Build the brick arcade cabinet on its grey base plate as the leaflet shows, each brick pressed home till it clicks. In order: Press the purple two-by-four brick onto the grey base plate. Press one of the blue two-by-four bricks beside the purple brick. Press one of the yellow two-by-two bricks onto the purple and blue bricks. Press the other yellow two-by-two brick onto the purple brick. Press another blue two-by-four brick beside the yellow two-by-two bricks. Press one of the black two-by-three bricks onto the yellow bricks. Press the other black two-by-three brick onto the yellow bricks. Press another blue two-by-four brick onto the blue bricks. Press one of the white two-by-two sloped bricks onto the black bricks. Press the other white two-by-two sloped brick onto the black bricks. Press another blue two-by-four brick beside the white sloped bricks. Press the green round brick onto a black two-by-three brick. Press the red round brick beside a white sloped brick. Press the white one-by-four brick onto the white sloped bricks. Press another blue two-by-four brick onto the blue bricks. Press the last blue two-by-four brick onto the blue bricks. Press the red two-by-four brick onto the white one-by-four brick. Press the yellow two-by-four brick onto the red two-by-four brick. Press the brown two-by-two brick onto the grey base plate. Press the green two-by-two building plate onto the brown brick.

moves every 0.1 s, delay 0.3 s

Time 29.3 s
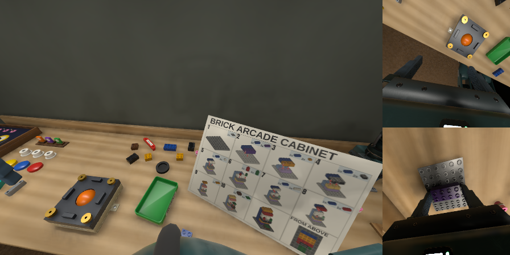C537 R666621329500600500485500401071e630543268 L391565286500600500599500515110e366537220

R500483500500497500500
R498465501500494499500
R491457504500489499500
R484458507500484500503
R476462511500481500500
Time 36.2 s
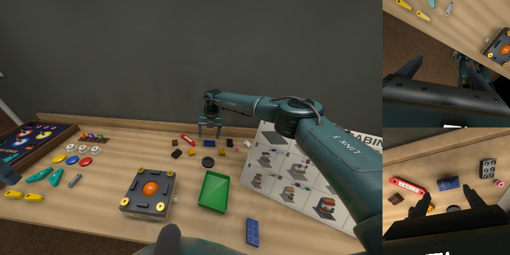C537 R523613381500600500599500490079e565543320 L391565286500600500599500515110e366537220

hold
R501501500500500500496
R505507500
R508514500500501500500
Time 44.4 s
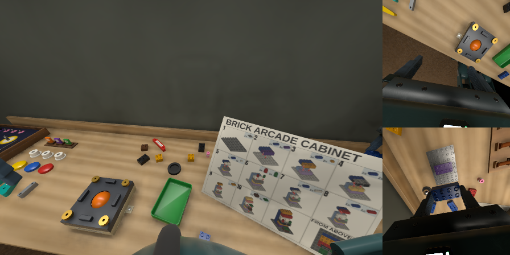C537 R670593329500600500486500401062e630540265 L391565286500600500599500515110e366537220

hold
hold
hold
hold
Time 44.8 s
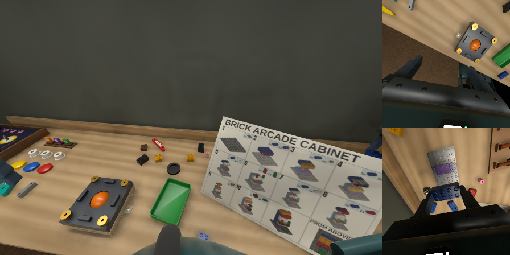C537 R670593329500600500486500401062e631540265 L391565286500600500599500515110e367537220

R500513500
R500527500
R500538500
R500540500
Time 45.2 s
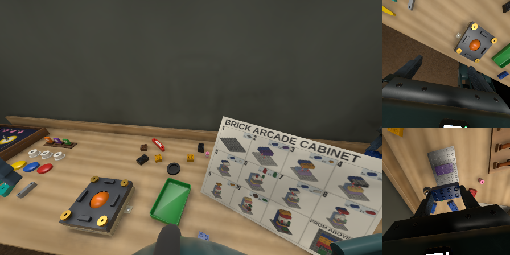C537 R670593329500600500486500401062e631540265 L391565286500600500599500515110e366537220

R500536500
R500528500
R500515500
hold
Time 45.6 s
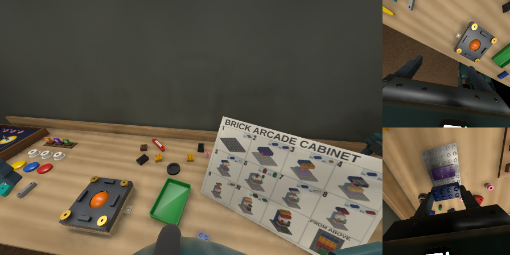C537 R670609329501600500486500401062e631542266 L391565286500600500599500515110e366537220

R500500500
hold
R500501500
R500505499
R500509499
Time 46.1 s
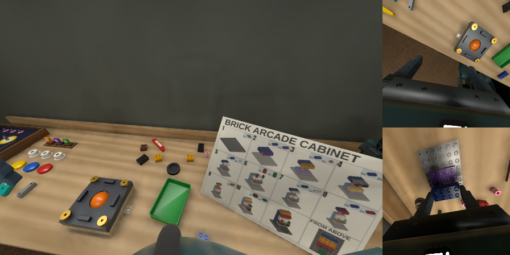C537 R670614329501600500486500401062e631543267 L391565286500600500599500515110e366537220

R501511500
R501511500
R501509500
R500507500500500501500
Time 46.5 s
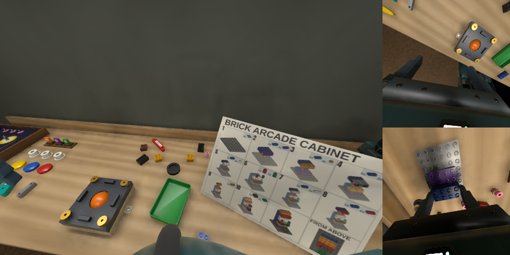C537 R670617329501600500486500401062e630543268 L391565286500600500599500515110e366537220

R500508500
R500511500
R500515500
R500518500
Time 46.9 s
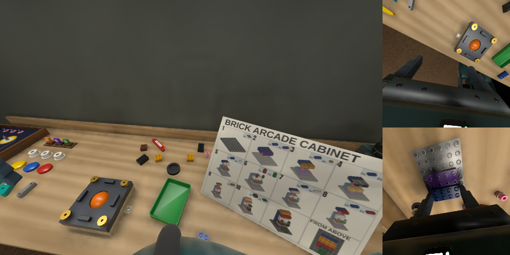C537 R671620329500600500486500401062e630544269 L391565286500600500599500515110e366537220

R500519500
R500518500
R500512500
R500507500
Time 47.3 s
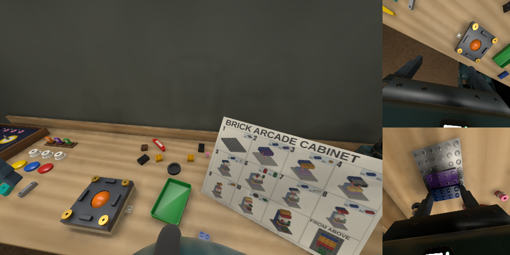C536 R672620330501600500485500401062e630545272 L392566286501600501599499515110e368537221

R500505500
hold
hold
R500500500
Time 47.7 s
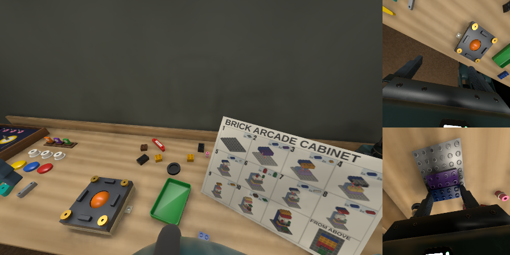C537 R671620329500600500485500401062e630545270 L391565286500600500599500515110e367537220

R500497500
R500496500500500500500
hold
R501501499
R501504500
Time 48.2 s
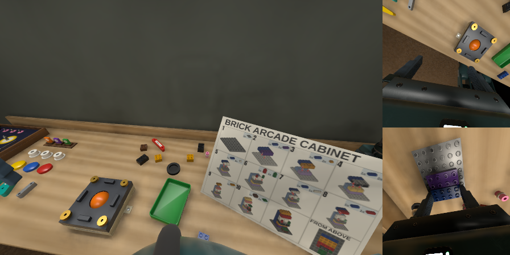C537 R671620329500600500486500401062e630544269 L391565286500600500599500515110e366537220

R500509500
R499512500
R500516500
R500518500
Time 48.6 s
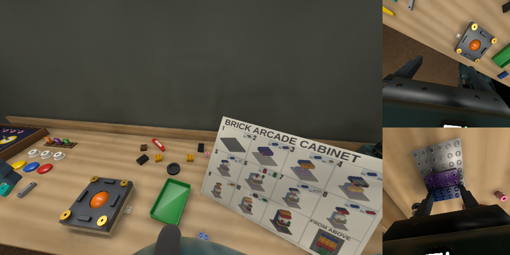C537 R671620329500600500485500401062e630545270 L391565286500600500599500515110e366537220

R500517500499500500500
R500516499
R500510499
R500503500
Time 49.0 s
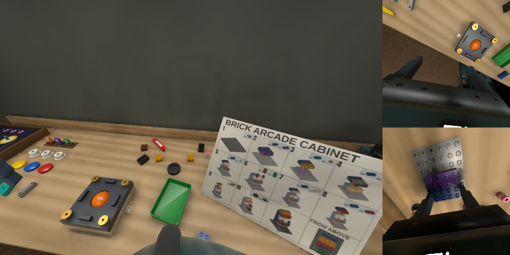C536 R672621330500600501485501401062e630545272 L392566286501600501599499515110e367537221

R500502500
hold
hold
hold
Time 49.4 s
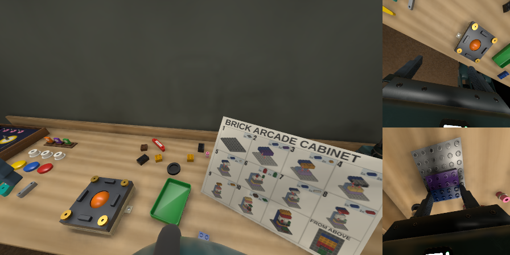C537 R671621329500600501485501401062e630545270 L391565286500600500599500515110e367537220

R499502499499500500510
R499502499499500500509
hold
hold
hold
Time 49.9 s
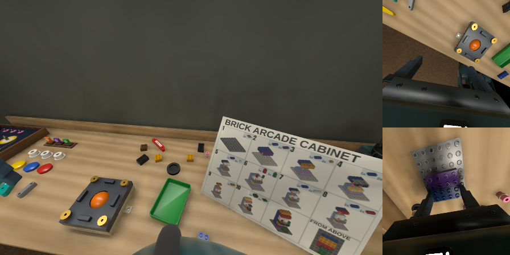C537 R671621329500600501485501401065e630545270 L391565286500600500599500515110e366537220

hold
R500482500
R499462501500499500497
R493450503500498500500
R484449506500497500500
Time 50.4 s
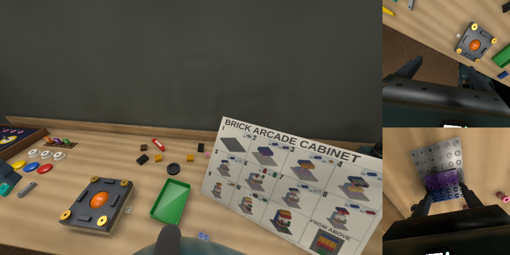C537 R671621329500600500485500401071e630545270 L391565286500600500599500515110e366537220

R473455510500497499500
R463463514500497499496
R455472517500497500500
R451480519499497501500
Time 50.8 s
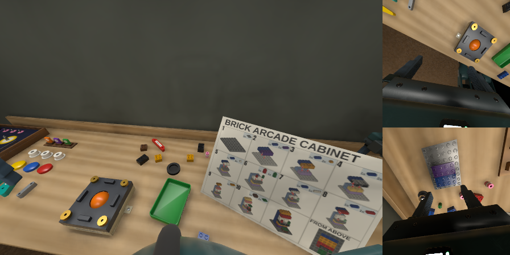C537 R667603330500600500487500401068e631542265 L391565286500600500599500515110e366537220

R449486520499497500500
R448488520500497500496e496493513 Le500501500
R448488519
R448487520500497501500
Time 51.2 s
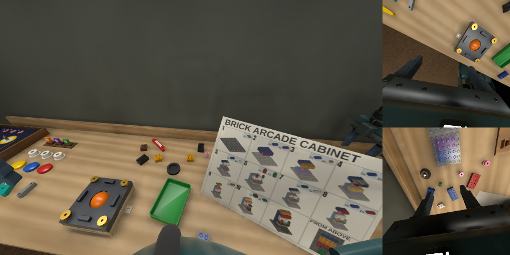C537 R650591337501600500492500400064e631540264 L391565286500600500599500515110e366537220

R448489520
R448488520500497500496
R448488520500497500500
R448488520500497500500e484488528
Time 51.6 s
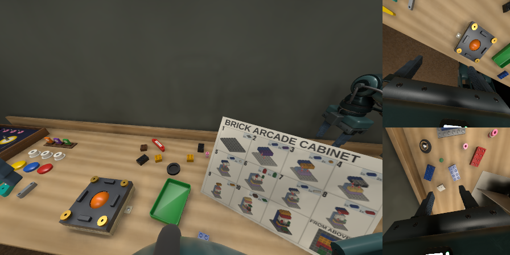C537 R628586345501600500496500400060e629538271 L391565286500600500599500515110e366537220

R449488519500497501500
R449487519500497501496
R449488518500497500500
R447488516500497500500
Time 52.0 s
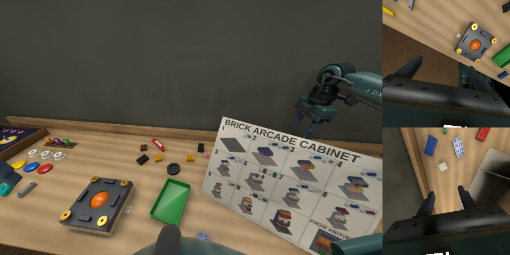C537 R605581354501600500500500400056e623534282 L391565286500600500599500515110e366537220

R447487513500497500500
R446487511500497500496
R445487508500497500500e471487523
R446487506500497500500
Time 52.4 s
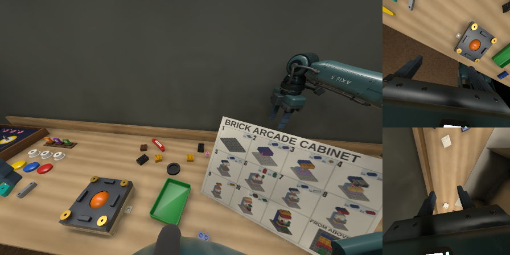C537 R583575361501600500504500400052e614530294 L391565286500600500599500515110e366537220

R445486504501497501500
R445486502501497501500
R445486501500497500500
R444486501500497500497
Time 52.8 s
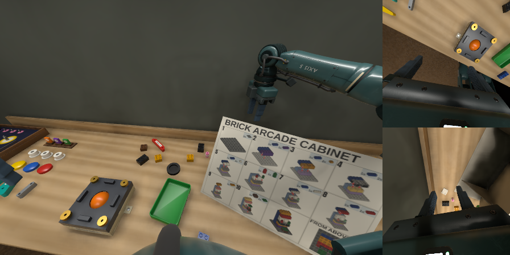C537 R560569365501600499508499400048e601525304 L391565286500600500599500515110e366537220

R445487502500497500500
R446487502500497500500
R446486501500497500500
R444487501500497500500
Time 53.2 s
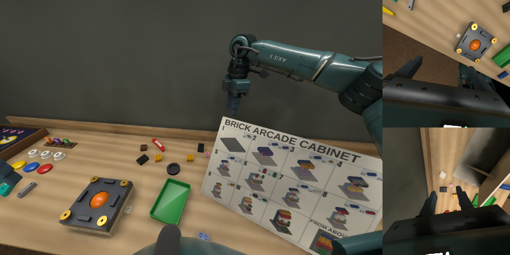C537 R537563366501600500513500401045e586521312 L391565286500600500599500515110e366537220

R444490501
R445495501501497501500
R450510502501497501500
R456526502500497500500
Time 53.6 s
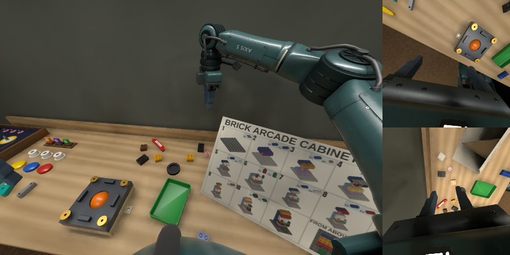C537 R513558366501600499517499401045e566518316 L391565286500600500599500515110e366537220

R470542501500497500500
R484551501500497500500
R495556501500497501500e504523506
R499555501500497501500
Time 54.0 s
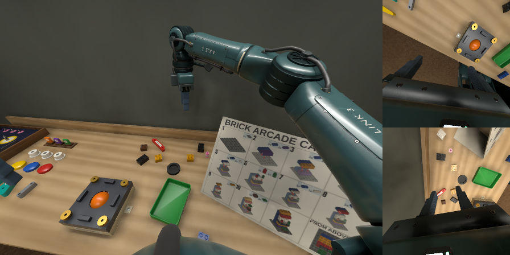C537 R492561367500600500521499402045e545520316 L391565286500600500599500515110e366537220

R500546500
R500535500501498500500
R500519500
hold
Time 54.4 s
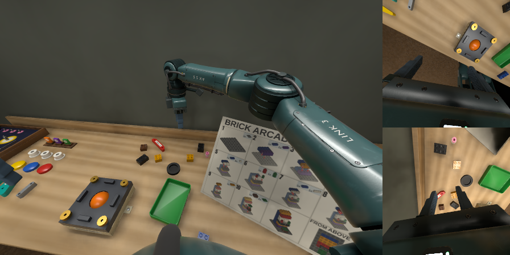C537 R488584367500600499525499403045e544530318 L391565286500600500599500515110e366537220

R500500500
hold
hold
B498504494
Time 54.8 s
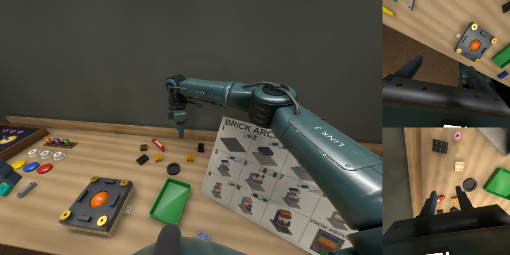C537 R488593367500600500527500404045e545534319 L391565286500600500599500515110e366537220

B496511484
B493520473
B491526464
B489531458
B488533455
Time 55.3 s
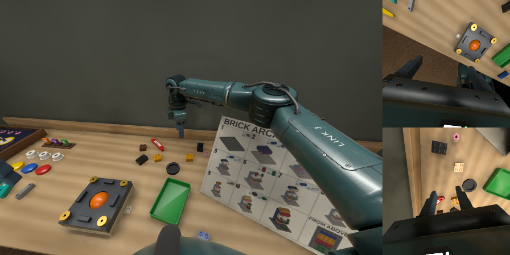C537 R488593367500600500527500404045e545534319 L391565286500600500599500515110e366537220

B488533454
B490530457
B491526463
B493521472
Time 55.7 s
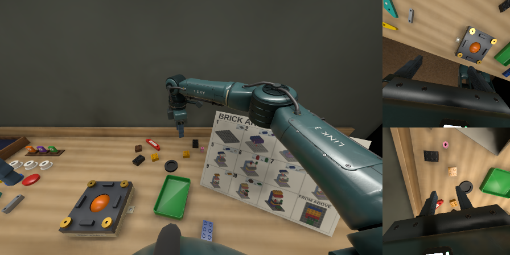C537 R488593367500600500527500404045e545534319 L391565286500600500599500515110e366537220

B495513482
hold
hold
hold
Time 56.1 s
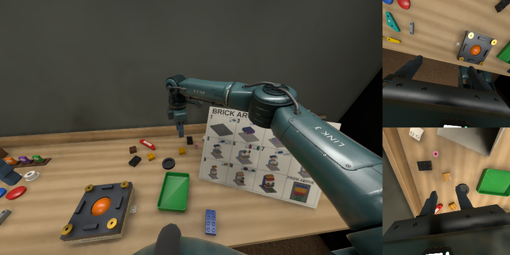C537 R488593367500600500527500404045e546534319 L391565286500600500599500515110e366537220

hold
hold
hold
R500502500
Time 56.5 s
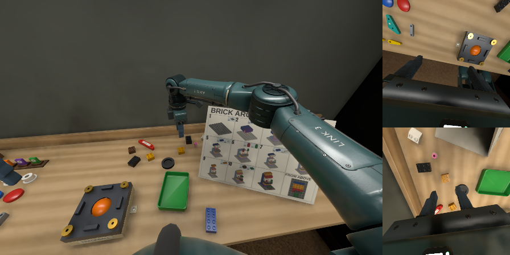C537 R488593367500600500527500404045e545534319 L391565286500600500599500515110e366537220

R500514500
R500528501
R500540501
R500543502
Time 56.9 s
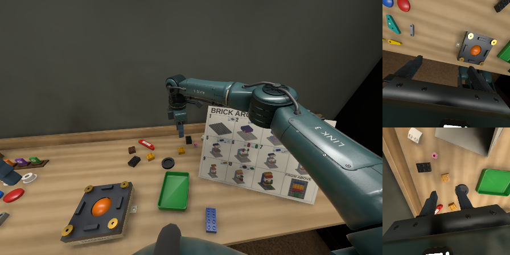C537 R488593367500600500527500404045e545534319 L391565286500600500599500515110e366537220

R500539501
R500530501
R500516500
R500505500
